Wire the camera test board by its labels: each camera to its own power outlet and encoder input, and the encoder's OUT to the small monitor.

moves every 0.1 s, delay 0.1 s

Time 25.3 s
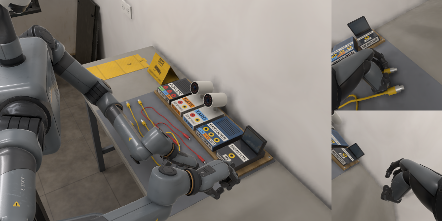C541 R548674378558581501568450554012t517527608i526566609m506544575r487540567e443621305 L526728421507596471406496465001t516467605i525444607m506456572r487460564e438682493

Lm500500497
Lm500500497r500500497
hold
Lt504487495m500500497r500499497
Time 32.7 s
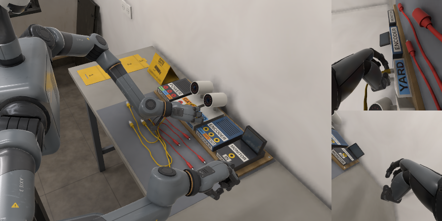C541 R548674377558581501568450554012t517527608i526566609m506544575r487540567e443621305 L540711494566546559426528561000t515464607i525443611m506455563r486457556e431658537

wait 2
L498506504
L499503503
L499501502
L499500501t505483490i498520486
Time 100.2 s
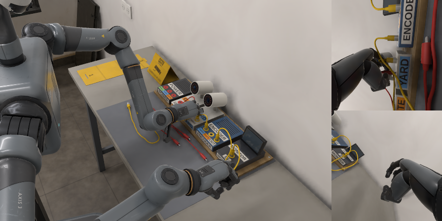C541 R548674378559581502568450554013t517526608i526566609m506544575r487540567e438638304 L535709502528548583410543505000t514465608i524447610m506455564r486457556e456641521

L497503497
hold
hold
hold
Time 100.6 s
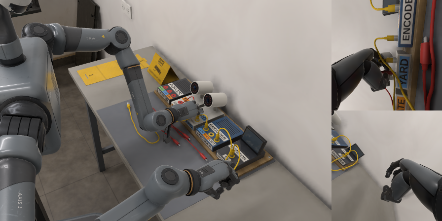C541 R548674378559581502568450554013t517526608i526566609m506544575r487540567e438638304 L535709501527548584410543505000t514465608i524447611m506455564r486457556e456641520

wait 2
Lt507477486i498522482
L497504497t508475484i498524479
L496506497t508475484
L495507497i498525479
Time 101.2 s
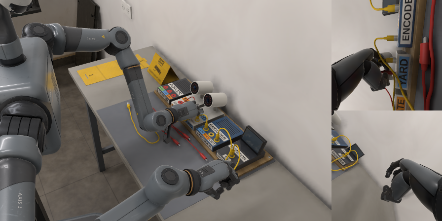C541 R548675378559581502568450554013t517526608i526566609m506544575r487540567e438638304 L535709501528548584410543505000t513464608i524447611m506455564r486457556e457642520

L494508497
L494510498
L494511499
L493512499
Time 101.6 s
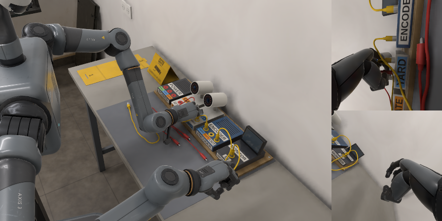C541 R548675378559581502568450554013t517526608i526566609m506544575r487540567e438638304 L535711501528547584410544505000t511462607i524446611m506455564r486457556e456643520

L492512499
L492512500
L493512500
hold
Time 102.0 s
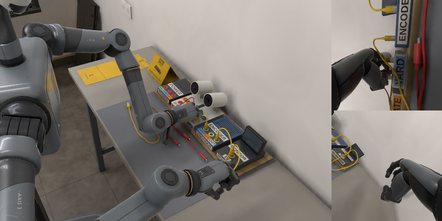C541 R548675378559581502568450554013t517526608i526566609m506544575r487540567e437638304 L534711501528547583411544505000t511461607i525445611m506455564r486457556e456643520

hold
L494512500
L495512500
L495512500
L494511500
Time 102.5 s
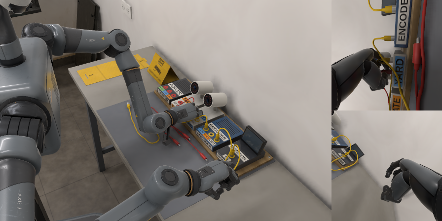C541 R548675378559581502568450554013t517526608i526566609m506544575r487540567e438638304 L534712501528548583411544505000t511461607i525445611m506455564r486457556e456644520

L493511500
hold
hold
L495507500e501498499
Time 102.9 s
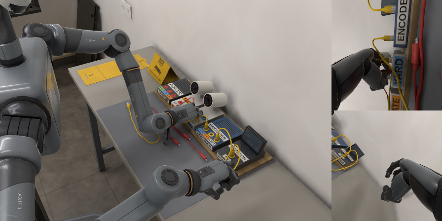C541 R548675378559581502568450554013t517526608i526566609m506544575r487540567e438638304 L534712501528548583411544505000t511461607i525445611m506455564r486457556e456644520

L497503500
L497501500
L498500500i498526478
Lt509485491i499518485m500501502r500501502
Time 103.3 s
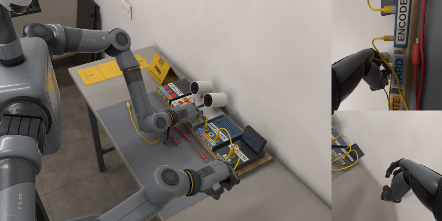C541 R548675378559581502568450554013t517526608i526566609m506544575r487540567e438638304 L535712501528548583410543505000t511462607i525446611m506455564r486457556e456643520

L497500500t507499497i500502494m500502507r500503506
Lt504510501i501490497m500500507r500501506
Lt504512502i501488498m500500507r500502507
Lt503512503i501488500m500500507r500500506
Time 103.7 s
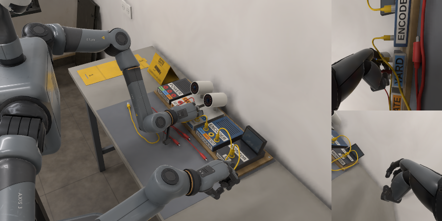C541 R548674378559581502568450554013t517526608i526566609m506544575r487540567e438638304 L534712501528548583410543505000t515464607i525443609m506456570r487459561e456643520

Lt502505500i501491500m500501506r500501504
Lm500500505
Lm500500502
Li500500501
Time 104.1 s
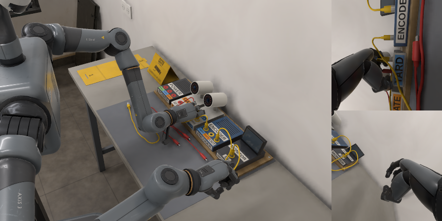C541 R548674378559581502568450554013t517526608i526566609m506544575r487540567e438638304 L534712501528548583410542506014t518474608i526430608m506456577r487460567e456642520

Li500501501m500500499
Li500502501
Li500502500m500500498
Li500502500
L500498500i500502500m500501498
L499494499i500502500
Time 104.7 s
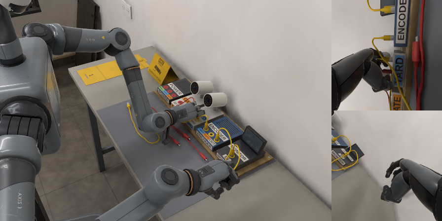C541 R548674378559581502568450554013t517526608i526566609m506544575r487540567e438638304 L534712501528548583410542506013t518474608i526432609m506456576r487460567e456642520

L499489497i500502500
L498486493
L495484487
L492484482i500501499m500499500
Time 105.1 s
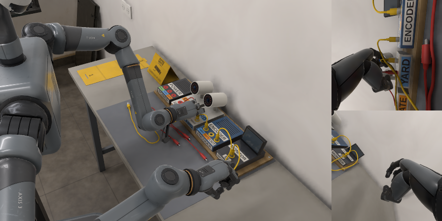C541 R548674378559581502568450554013t517526608i526566609m506544575r487540567e438638304 L533707499527548583409542506012t518474608i526434610m506457575r487460567e456641521

L488485473498500499500e505497493
L485487465496499499500t499502500i500498499e506499490
L484491463490497500500t500508501i501491499e505504490
L485495466484495501500t500513502i502485501
